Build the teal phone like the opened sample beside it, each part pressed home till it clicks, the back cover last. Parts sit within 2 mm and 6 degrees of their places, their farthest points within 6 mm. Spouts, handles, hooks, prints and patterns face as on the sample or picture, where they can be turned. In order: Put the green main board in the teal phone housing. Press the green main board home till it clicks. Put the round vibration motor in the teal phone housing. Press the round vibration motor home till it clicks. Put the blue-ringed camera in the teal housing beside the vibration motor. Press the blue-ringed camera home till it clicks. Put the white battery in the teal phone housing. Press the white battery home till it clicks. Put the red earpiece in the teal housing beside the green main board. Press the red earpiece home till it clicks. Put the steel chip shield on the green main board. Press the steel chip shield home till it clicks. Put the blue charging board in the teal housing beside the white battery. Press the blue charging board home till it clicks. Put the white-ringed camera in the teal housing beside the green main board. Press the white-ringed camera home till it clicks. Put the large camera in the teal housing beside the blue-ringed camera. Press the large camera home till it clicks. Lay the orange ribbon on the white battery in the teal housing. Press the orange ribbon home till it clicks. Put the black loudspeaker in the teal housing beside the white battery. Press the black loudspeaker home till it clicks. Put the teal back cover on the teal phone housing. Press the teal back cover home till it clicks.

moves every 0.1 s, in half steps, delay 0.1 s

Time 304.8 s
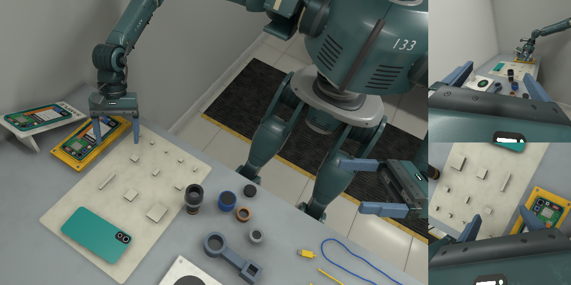C554 R456678370505588453401499487084e483613464 L575625320400507505507536593110e658680354

R510504482494482498500
R506502488496488498500
hold
hold
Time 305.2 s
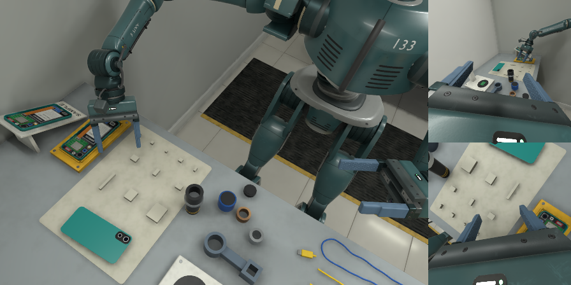C554 R458678366512586451403500476084e481615461 L575625320400507505507536593110e658681354

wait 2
B501500500
B509500500
B524500500
B540500500
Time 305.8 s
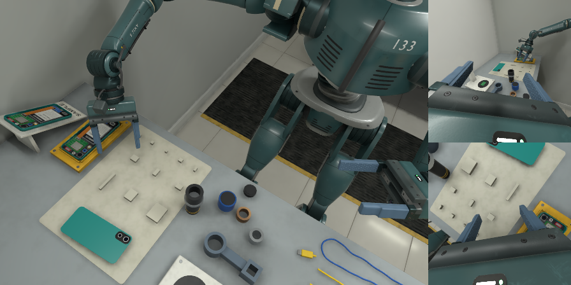C554 R457678365512586451403499476084e481615460 L575624318400506505507537593110e657681353

B551500500
B555500500
B551500501
R500500500 B541499501
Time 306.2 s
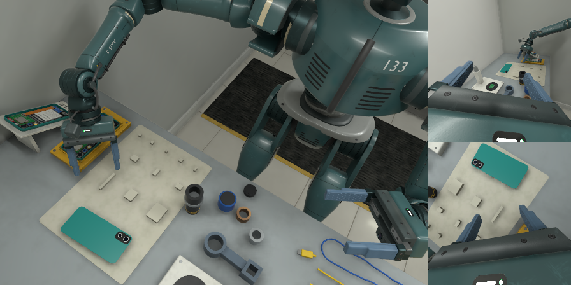C554 R446679347512586451403500476084e471615444 L563625300400507505507536593110e647681337

B525499500
hold
hold
hold
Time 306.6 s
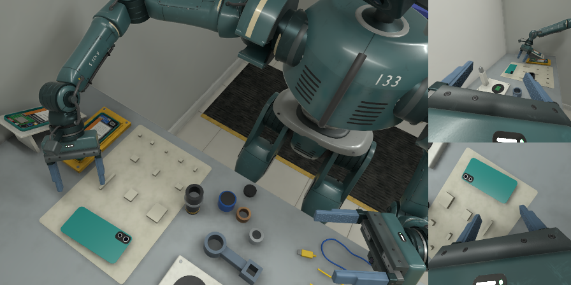C554 R440679339512586451403500476084e464615433 L558625292400507505507536593110e640681327

hold
hold
hold
R502500494498494500500
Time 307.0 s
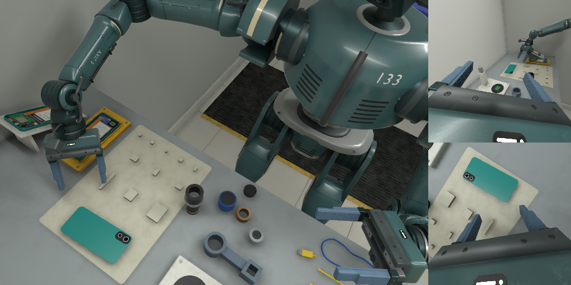C554 R441679340512586451403500476084e464615434 L559625293400507505507536593110e641681327

R506502486498488500500
R510504478496482498500
R514504472494476498500
R516506466492468496500
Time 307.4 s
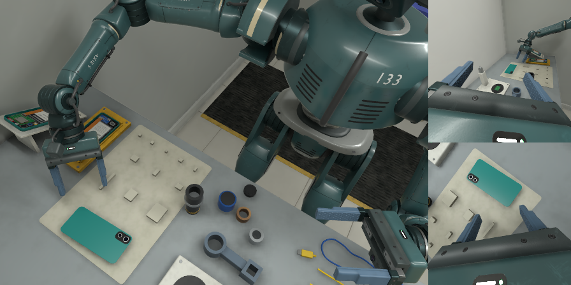C554 R442679336517585450406500467084e464616431 L559625293400507505507536593110e641681327

R518506462490464496500
R520508460490462494500
R520508460492462494500
R520508458492462494500
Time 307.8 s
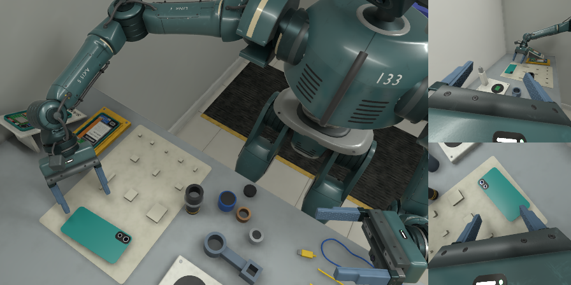C554 R446680329533581452417500444084e462620422 L558625293400507505507536593110e641681327

R520508458490462494500
R520512460492462492500
R518514462494464492500
R514514464494468494500
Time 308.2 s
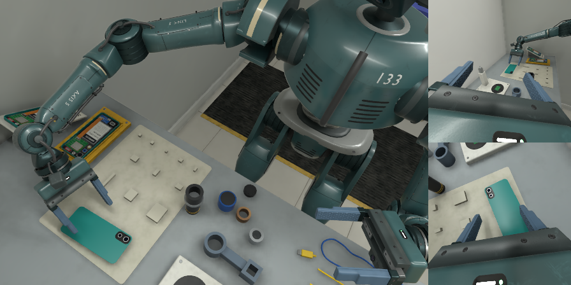C554 R450683320550576459436500423084e463626407 L558625293400507505507536593110e641681327

R512516470496474496500
R508516480498482496500
R506514488498490498500
R502510496498496500500
